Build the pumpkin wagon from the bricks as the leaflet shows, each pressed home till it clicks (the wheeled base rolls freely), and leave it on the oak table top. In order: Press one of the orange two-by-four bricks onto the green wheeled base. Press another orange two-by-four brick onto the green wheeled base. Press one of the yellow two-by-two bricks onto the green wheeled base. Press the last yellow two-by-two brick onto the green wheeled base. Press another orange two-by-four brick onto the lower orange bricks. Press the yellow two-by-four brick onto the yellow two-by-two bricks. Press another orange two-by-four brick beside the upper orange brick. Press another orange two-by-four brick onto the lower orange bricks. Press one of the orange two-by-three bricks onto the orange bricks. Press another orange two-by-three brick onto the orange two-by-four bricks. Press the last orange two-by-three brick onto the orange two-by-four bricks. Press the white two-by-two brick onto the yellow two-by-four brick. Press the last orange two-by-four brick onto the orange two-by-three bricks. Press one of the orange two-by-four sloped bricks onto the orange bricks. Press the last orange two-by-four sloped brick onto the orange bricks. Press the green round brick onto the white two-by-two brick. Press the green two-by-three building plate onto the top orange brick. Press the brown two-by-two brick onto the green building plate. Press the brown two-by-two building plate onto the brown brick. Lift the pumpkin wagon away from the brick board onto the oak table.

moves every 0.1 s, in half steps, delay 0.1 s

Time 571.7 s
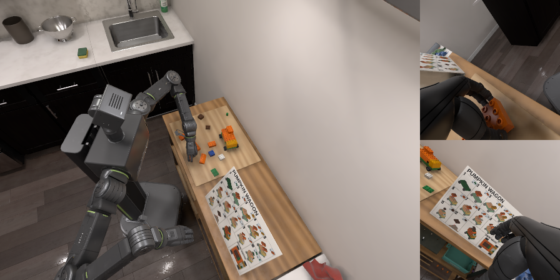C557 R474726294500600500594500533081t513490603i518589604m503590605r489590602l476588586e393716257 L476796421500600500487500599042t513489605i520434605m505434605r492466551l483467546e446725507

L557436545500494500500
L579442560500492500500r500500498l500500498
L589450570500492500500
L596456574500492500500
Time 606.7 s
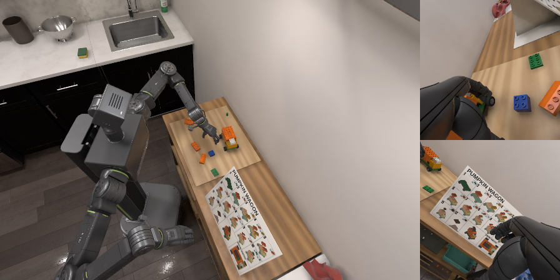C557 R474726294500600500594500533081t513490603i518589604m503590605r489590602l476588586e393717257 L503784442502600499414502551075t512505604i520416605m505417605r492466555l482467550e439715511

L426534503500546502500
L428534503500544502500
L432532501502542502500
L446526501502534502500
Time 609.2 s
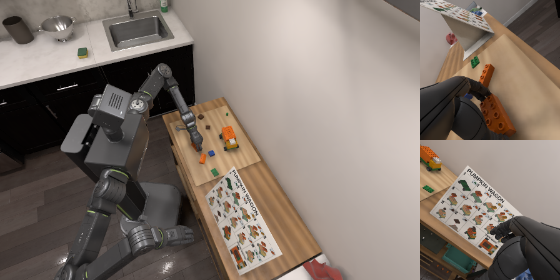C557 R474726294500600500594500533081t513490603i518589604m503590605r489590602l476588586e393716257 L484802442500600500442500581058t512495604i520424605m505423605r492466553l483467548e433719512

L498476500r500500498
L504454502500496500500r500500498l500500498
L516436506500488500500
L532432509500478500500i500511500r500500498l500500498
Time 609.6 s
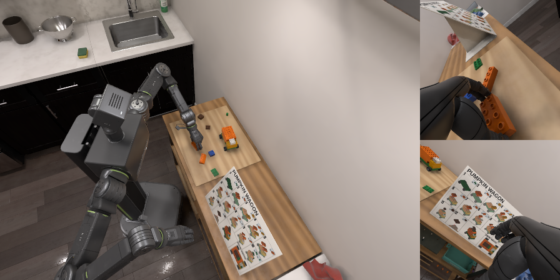C557 R474726294500600500594500533081t513490603i518589604m503590605r489590602l476588586e393716257 L484796442500600500440500580058t512495604i520424605m505424605r492466551l482467546e430718513

L548442515500466500500
L560454519500458500500r500500498l500499498
L566462519500454500500
L568464521500452500500
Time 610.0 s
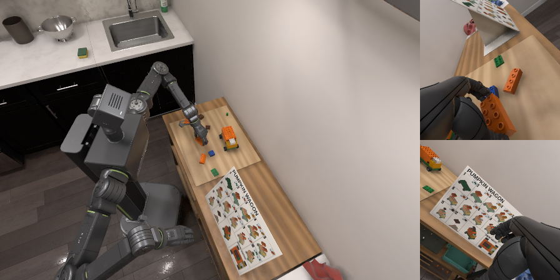C557 R474726294500600500594500533081t513490603i518589604m503590605r489590602l476588586e393716257 L494787445500600500424500565058t512495604i520424605m505424605r492467549l482466544e431717513

L568464521500452500500r500499499l500499499
L568464521500452498500
L568466519500452498500
L568466519502452498500
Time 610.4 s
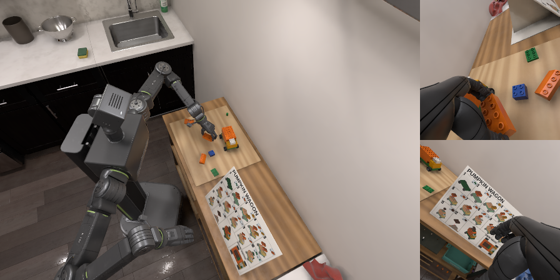C557 R474726294500600500594500533081t513490603i518589604m503590605r489590602l476588586e393716257 L506781448499600500409500541058t512495604i520424605m505424605r492466548l482466543e436716512

L568468519502452498500t502479498r500499499l500499499
L568472519502452500500
L568476521500452498500
L568482521500454498500e556488477
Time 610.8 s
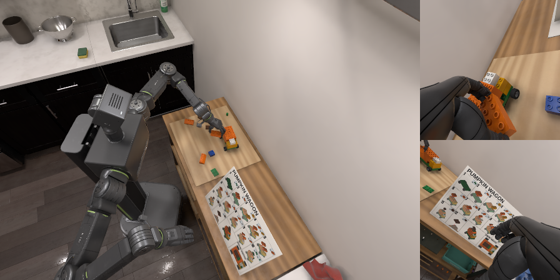C557 R474726294500600500594500533081t513490603i518589604m503590605r489590602l476588586e393716257 L518776451499600500401499514058t513495604i520424605m505424605r492465547l482465542e445715509

L568488521500454498500
L566494519502454500500
L564496519502454500500
L554502515502460500500
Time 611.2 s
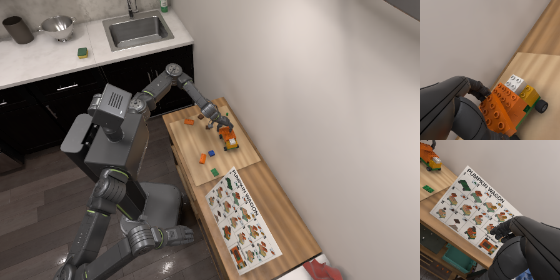C557 R474726294500600500594500533081t513490603i518589604m503590605r489590602l476588586e392716257 L530775454499600500401499486058t513495604i520424605m505424605r492465547l482465542e454713504

L540510513502470498500
L524512508502482498500
L510508504
hold
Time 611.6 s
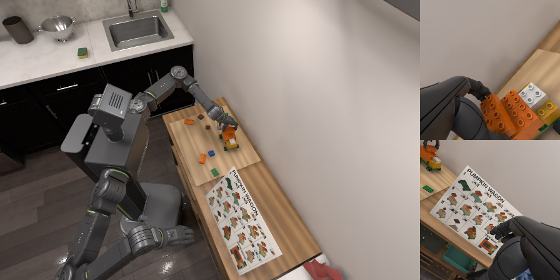C557 R474726294500600500594500533081t513490603i518589604m503590605r489590602l476588586e392716257 L536776456500600500404500473058t513495604i520424605m505424605r492465547l482465542e459714501

hold
hold
L498504500
L496510500502500502500
L496512500
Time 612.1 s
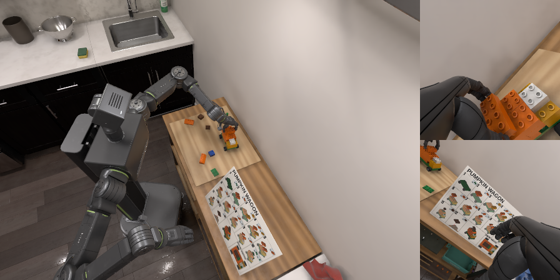C557 R474726294500600500594500533081t513490603i518589604m503590605r489590602l476588586e392716257 L536777456500600501404500472058t513495604i520424605m505424605r492465547l482465542e460714501

L496512500
L498508500
hold
hold
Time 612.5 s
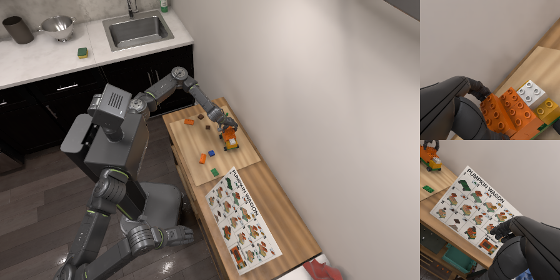C557 R474726294500600500594500533081t513490603i518589604m503590605r489590602l476588586e392716257 L535779456499600501404500472058t513495604i520424605m505424605r492465547l482465542e460715500

L498504502
hold
hold
hold
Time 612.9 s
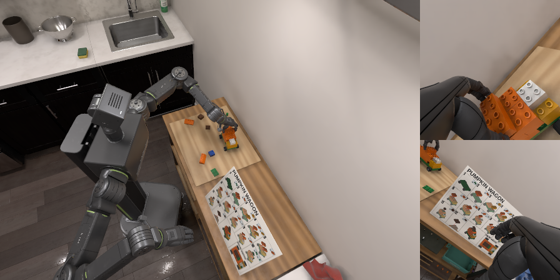C557 R474726294500600500594500533081t513490603i518589604m503590605r489590602l476588586e393716257 L535779456499600501404500472058t513495604i520424605m505424605r492465547l482465542e460715500

L498506502t501475496i499512500m499513498r499499500
L498508500t502463492i499519499m499519497l500500501
L498516502500500498500t502461491
L498524502t503460490i499521498m500521496
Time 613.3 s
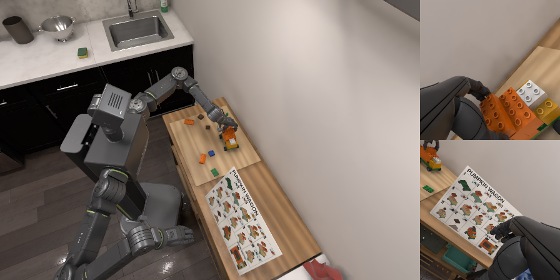C557 R474726294500600500594500533081t513490603i518589604m503590605r489590602l476588586e393716257 L535779456500600501404500472058t513494604i520424605m505424605r491464547l481465543e460715500

L498532504502500496500e506508496
L498538504e506506496
L498534504500500498500
hold
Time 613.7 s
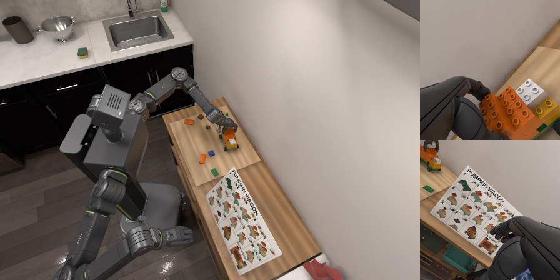C557 R473726294500600500594500533081t513490603i518589604m503590605r489590602l476588586e393717257 L535781456503600502404503472057t513495604i521425605m505425605r491464547l481464543e460715500

hold
hold
L498516504
hold
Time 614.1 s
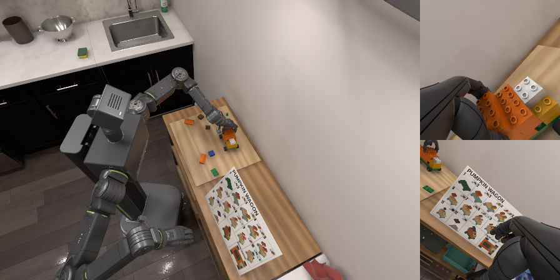C557 R473726294500600500594500533081t513490603i518589604m503590605r489590602l476588586e393717257 L535782456503600502404503472057t512495604i521425605m505425605r491464547l481464543e460716500

Lt502468494i498515499m500515498
L498508502t500489500i499505500m500505500
L498500502500500500500t500501500i500499500m500499500
L498498500t500501500i501499500m500499500
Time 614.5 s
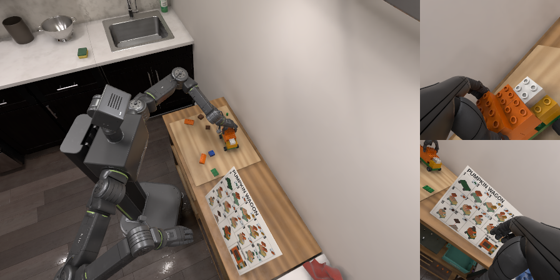C557 R474726294500600500594500533081t513490603i518589604m503590605r489590602l476588586e393717257 L535782456502600502404503472059t512496604i520424605m505424605r491464547l481464543e460716500

Lt500501500i501498500m500498500
Lt500501500i500498500m500498500
L496494500t500505499i500495500m500495500r500501501l500501501
L498482500t501508499i499494500m500493500r500501504
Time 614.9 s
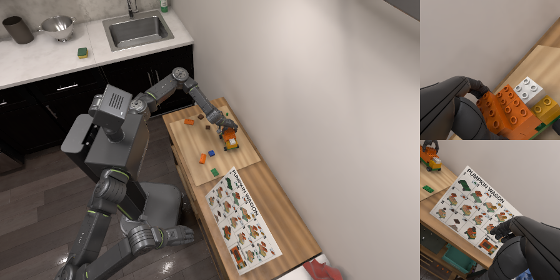C557 R474726294500600500594500533081t513490603i518589604m503590605r489590602l476588586e393717257 L535782456502600502404503472065t512499604i521421605m505421605r491464548l481465543e460715500

L498464500500502500500t501503500i499498500m500497500l500501503
L496446498500506500500t500504501i499496501m500495501l501502505
L490434492500514500500i500499501m500498501r501502503
L480450484500526500500t500501500m500500501r500501504l500500502
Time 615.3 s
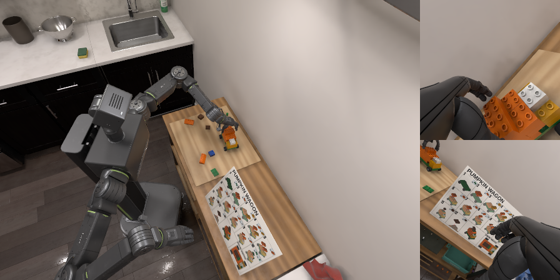C557 R474726294500600500594500533081t513490603i518589604m503590605r489590602l476588586e393717257 L535774455503600502403503475078t512505604i520415606m505415605r491465552l482467548e458713501

L474472479500538500500m500502500r500501503l500500501
L467494475500544500500l500500501
L467504473498546500500r500500501
L467510473498546502500
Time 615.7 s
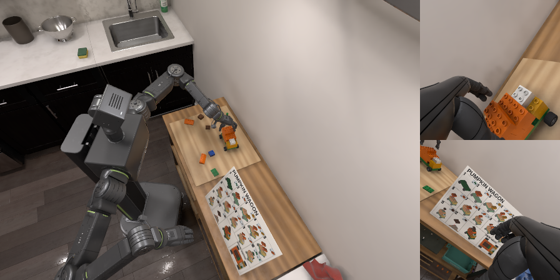C557 R474726294500600500594500533081t513490603i518589604m503590605r489590602l476588586e393717257 L530771451503600501400503499075t513504604i520417606m505417605r491466555l482467549e454713504

L467512473498548502500l501500501
Re502502500 L465512473500548502500e482498508
L465514473498548500500e484498508
L465514473498546500500
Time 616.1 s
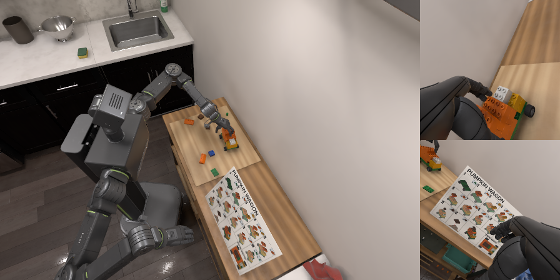C557 R474726294500600500594500533081t513490603i518589604m503590605r489590602l476588586e393717257 L525773446502600501404502527075t513504604i520417606m505417605r492466555l482467550e451713506

L467516473498546500500
L467518473500548500500
L467518473500548502500
L467518473500546502500
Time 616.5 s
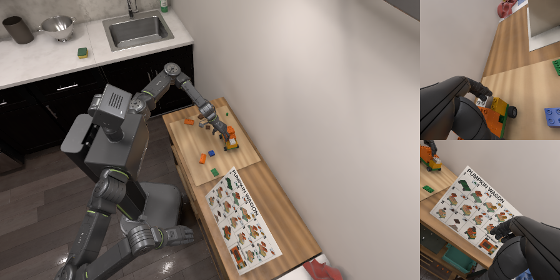C557 R474726294500600500594500533081t513490603i518589604m503590605r489590602l476588586e393717257 L519777442502600500415502552075t513504604i520417606m505417605r492466555l482467550e449714507

L467518471500546502500
L467518471498546500500
L467518471498548500500
L465520473500548500500
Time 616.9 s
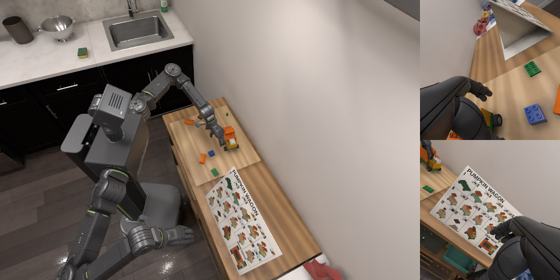C557 R474726294500600500594500533081t513490603i518589604m503590605r489590602l476588586e393717257 L514780437501600499432501573075t513504604i520417606m505417605r492466555l482467550e450714506

L467520473500548500500
L465522473500548502500e520500492
L467522473500546502500
L467520471500546500500
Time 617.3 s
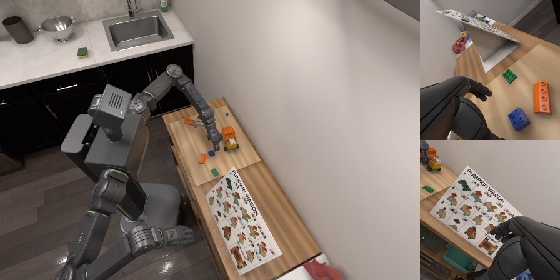C557 R474726294500600500594500533081t513490603i518589604m503590605r489590602l476588586e393717257 L509784432501600499455501589075t513504604i520417606m505417605r492466555l482467550e452715505

L467520471500548500500
L465522473500548500500
L465524473500548502500
L467524473500546502500
